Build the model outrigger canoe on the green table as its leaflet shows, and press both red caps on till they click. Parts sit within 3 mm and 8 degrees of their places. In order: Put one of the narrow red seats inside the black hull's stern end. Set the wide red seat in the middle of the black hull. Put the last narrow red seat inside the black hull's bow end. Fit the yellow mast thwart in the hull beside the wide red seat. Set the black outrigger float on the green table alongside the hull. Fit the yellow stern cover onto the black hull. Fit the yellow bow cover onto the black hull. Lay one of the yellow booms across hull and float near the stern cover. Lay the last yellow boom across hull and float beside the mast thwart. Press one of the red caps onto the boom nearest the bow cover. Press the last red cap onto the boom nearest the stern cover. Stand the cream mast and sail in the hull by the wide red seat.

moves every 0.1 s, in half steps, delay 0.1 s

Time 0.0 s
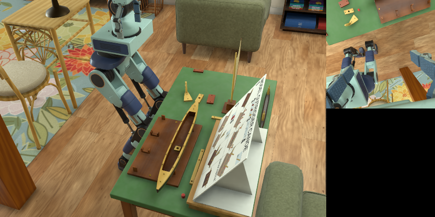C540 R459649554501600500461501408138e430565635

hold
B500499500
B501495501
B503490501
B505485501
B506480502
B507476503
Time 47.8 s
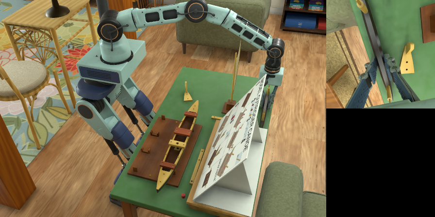C540 R603743545500600501406500535021e526639569

hold
R500486500
R500468500
R498444500
R494426501
R488402503
R483386504
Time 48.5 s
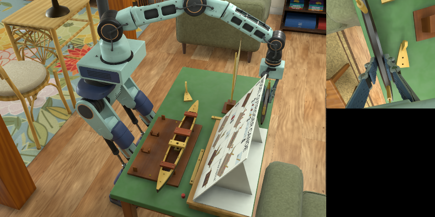C540 R603732545500600501406500535021e524631570

R477378506
R472380505
R466380504
R459382502
R452384499
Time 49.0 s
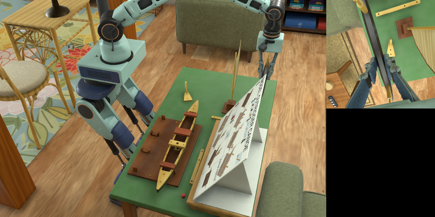C540 R596700547501600500406500534021e515608573

R448388496e448432515
R436394491
R424404486
R416428475500502502500
R408452467
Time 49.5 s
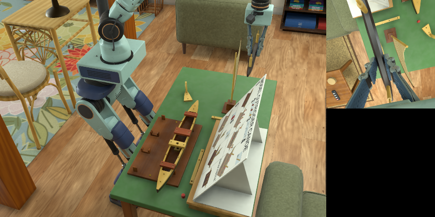C540 R580671545501600500406501534021e498588576

R399482459
R394506452
R391528448
R393542448
R396552447
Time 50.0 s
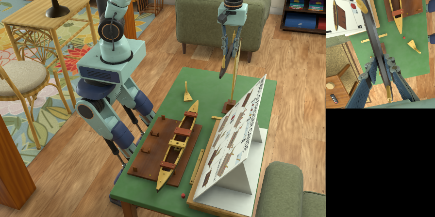C540 R552668534501600501406500535021e478574574

R403558449
R405564449498500500500
R404568451
R406568453
R409570454
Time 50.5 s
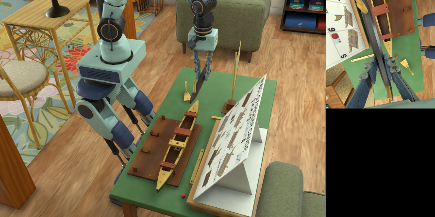C540 R526684520501600500406501535021e468570569

R407572455
R407572457
R408574459
R410574460
R410574460
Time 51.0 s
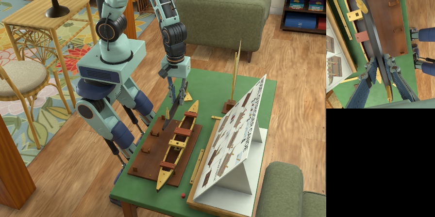C540 R501704507501600500406501535021e470572561

R412572462
R423566469
R437554476
R456540482
R472530488
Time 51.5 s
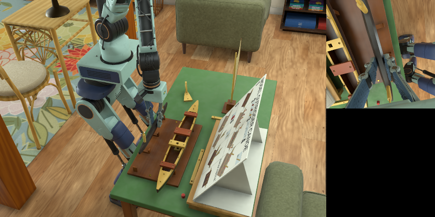C540 R479723498501600500406501535021e472578543

R485526496
R496522499
R500514502
hold
hold
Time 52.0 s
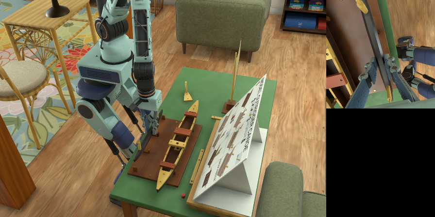C540 R475730497501600500406501535021e472582537

hold
R500506500
R500512500
R500516502
R502516501
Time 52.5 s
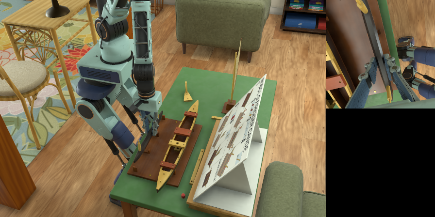C540 R475731497501600500406501535021e473582535

R500516500
R500516498500502500500
R500518500
R500518500
R500516500
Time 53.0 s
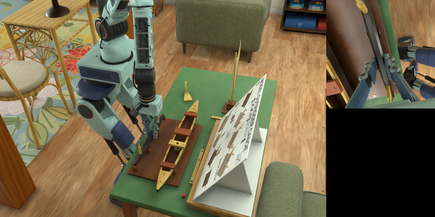C540 R475736497501600500407501536021e474585532

R500512500
R500506500
R500502500
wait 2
R500500500500500500512
hold
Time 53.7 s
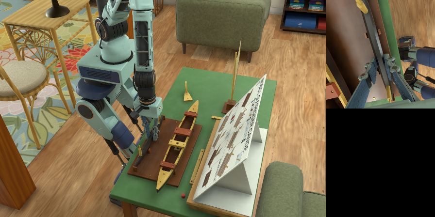C540 R475738497501600500407501536021e474587529

hold
hold
hold
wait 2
R500486500
R500472500
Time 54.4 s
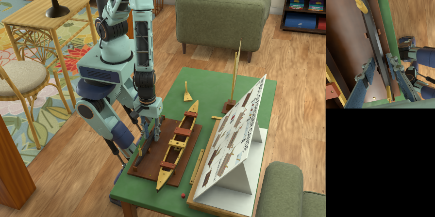C540 R475738497501600500407501536033e474587529

R502468501
R505470503
R517466510
R534462521
R557454531
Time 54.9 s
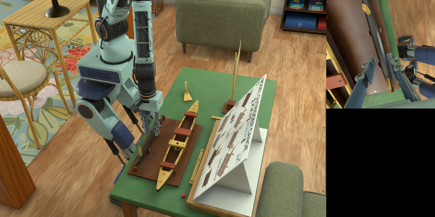C540 R477730498501600500407501536033e473582537

R575448537
R594448541500502500500
R607454544500506500497
R613464542500508500500
R621474540502508500500
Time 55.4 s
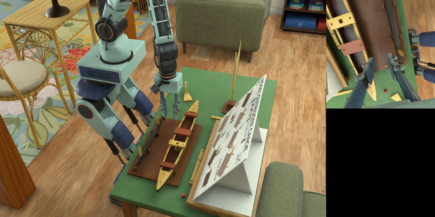C540 R498717508501600500407501538031e477576556

R623486538503510497500
R624494536505510497500
R624500536511510493500
R624506534516510490500
R623512532521510487500
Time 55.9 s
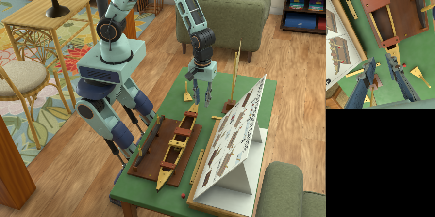C540 R531713519502600504411500546030e489582564

R624518534525506486500
R622522536527504483500
R621528539527502483500
R612534545523500484500
R601542550519500485500
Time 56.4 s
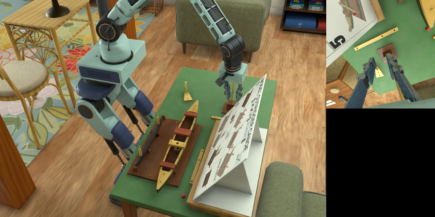C540 R565717529513596526414499550030e503596555

R572548552512502489500
R544548547506502492500
R523540536503500495500e520526505
R511530520e514518505
R504518507e504508501
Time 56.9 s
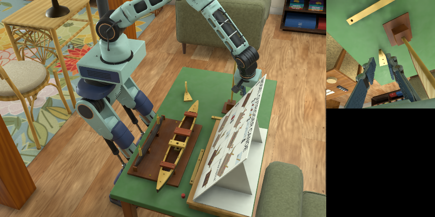C540 R582729542520591535413499550030e512609554

Re500502500
hold
hold
R501508504
R502518510
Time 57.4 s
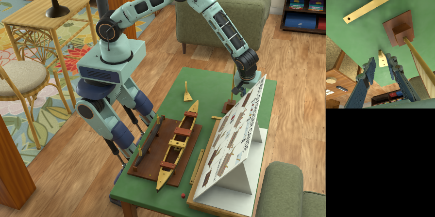C540 R583731543520591535414500550030e513610554

R505530513502500500500
R508536515
R507532511
R507522511
R503512505
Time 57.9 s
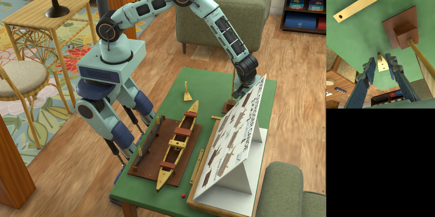C540 R584739546520591536414499550030e515615553

hold
hold
R500498500500500500470
R500500500
hold
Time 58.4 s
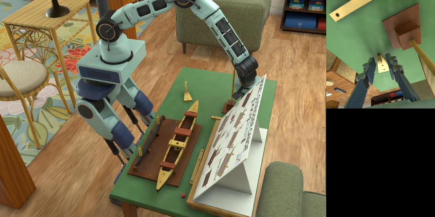C540 R584740547521591536414500550029e516616554

hold
hold
hold
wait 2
R500490498
R500482498500498500500
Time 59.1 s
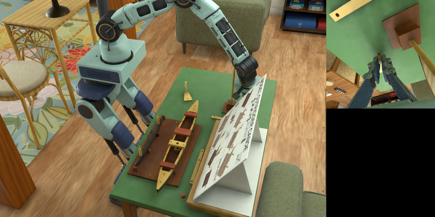C540 R584740547521591536414500550007e516616554

R504474507500494500500
R510470524500488500500
R516456541500476500500
R522442554500466500500
R525430568500454502500
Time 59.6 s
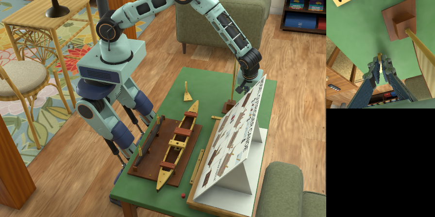C540 R586732551517591538409500541007e515613557

R524420583500442502500
R519418588500434500500
R511418588502428500500
R498420585502424501500
R483424580502424501500
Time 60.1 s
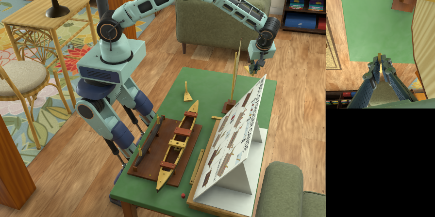C540 R591711573495591541401500487007e517614566

R460432574500424502500
R441444562500424500500
R422458544500424502500
R408468527500422502500
R401482506500422502500
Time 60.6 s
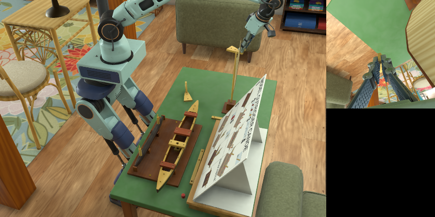C540 R579694591469591527434500425007e515609577

R397490490500422502500
R400502471500424502500
R405508455500422502500e446440513
R411514439499422502500
R420518425498422500500
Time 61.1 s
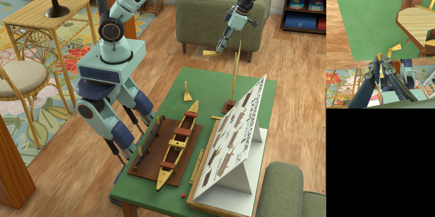C540 R552692586460591500501500400007e501591582

R427522413500424500500
R435524403500424500500
R444530396498426500500
R449538393498430500500
R456544397500438500500
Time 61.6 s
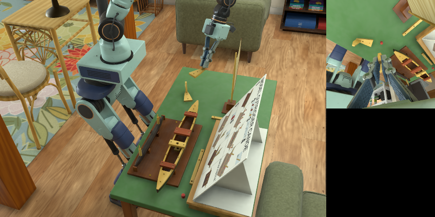C540 R533699562471592473567499426007e487579579

R464550404500446500500
R477554430500460500500
R487556454500472500500
R495548479498486500500
R496536493498494500500
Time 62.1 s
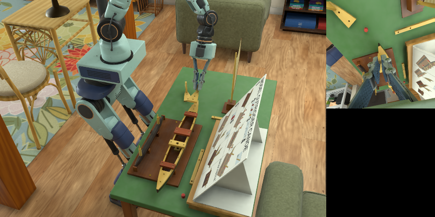C540 R525713541485592463593500462007e485578573

R500520500500498498500
hold
hold
hold
R502504500
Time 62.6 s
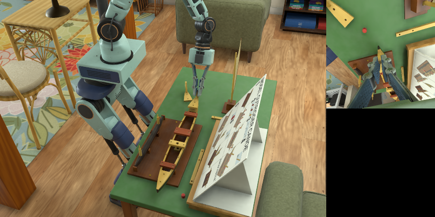C540 R525718540487592462594499465007e488580573

R502510500
R500512500
R500512500
R500510500
R500510500
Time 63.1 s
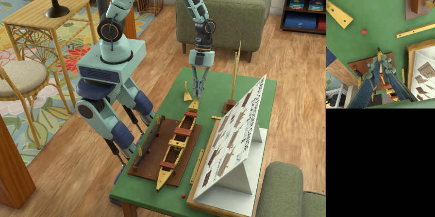C540 R525720540487592462594499465007e490581573

hold
R500502500
hold
hold
R500500500500500500511
hold
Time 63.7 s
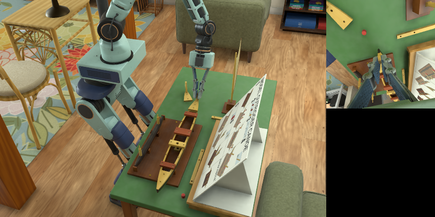C540 R525721540487592462594499465007e491582573

hold
hold
hold
hold
R501488504
R504476509
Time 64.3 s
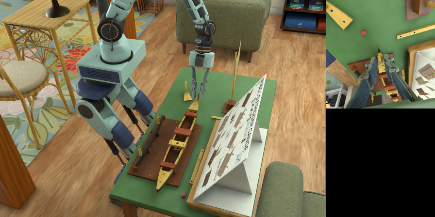C540 R525721540486591462594499465018e491582573

R505472511
R503474514
R500478525502496500500
R497482540504492499500
R492482560508486498500
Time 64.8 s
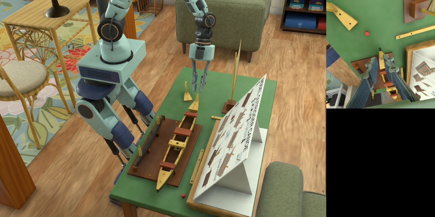C540 R526714545488592463594499467018e486578574

R487484575514480497509
R479492592522472497500
R474504603526466498510
R467524601528466497500
R464542589527468500500
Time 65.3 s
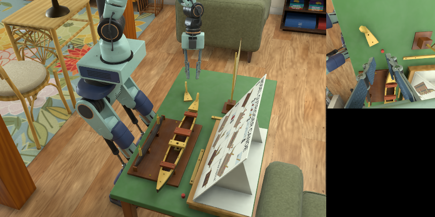C540 R520713568498597477600499490029e474572576

R471554567519476502500
R480558546511484502500
R490550525
R496536509502498500500
R498518500
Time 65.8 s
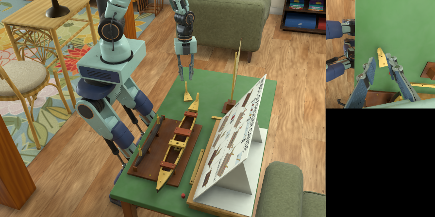C540 R515726581501599487600500506029e481575579

hold
R500500500
hold
hold
hold
R500510498
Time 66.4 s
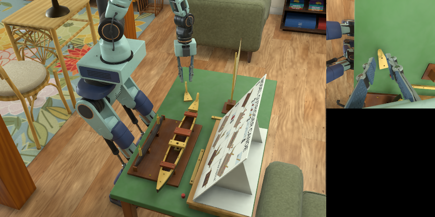C540 R515727581501599488600500507029e483577580

R499520496
R501532496
R501540494
R501536496
R500524498502500500500
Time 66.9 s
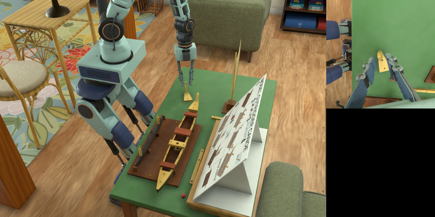C540 R515734580501599488600500507029e489581582

R500512498
hold
hold
R500500500500500500471
R500500500
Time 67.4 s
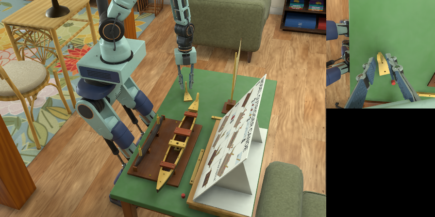C540 R515737580501599489600500507029e492583583

hold
hold
hold
hold
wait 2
R500490500
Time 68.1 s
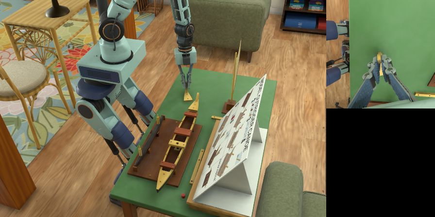C540 R515737580501599489600500507007e492583583

R499482496500502500500
R494478483500508500500
R491476465500514500500
R486470444500526500500
R483464424500536500500
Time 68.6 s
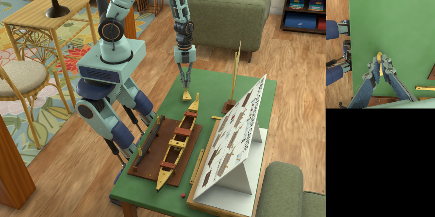C540 R514733576500599489600500501007e488580579

R479458404500550500500
R475452391500564500500
R474450385499574502500
R474452387499576502500
R479456388498578500500
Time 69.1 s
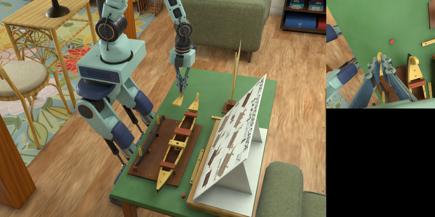C540 R508721550495599491588500452007e473573564

R479458390498580500500
R483466397499580502500
R484472399498580500500e503508479
R484478399498578500500
R484484401498578500500
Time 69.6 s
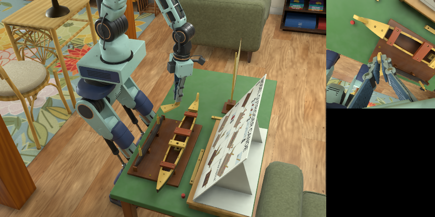C540 R503710521489599497530501405007e468572556

R484492399498578500500
R482496399498578500500
R480498400498578500500
R479498398498580500500
R479500398498578500500
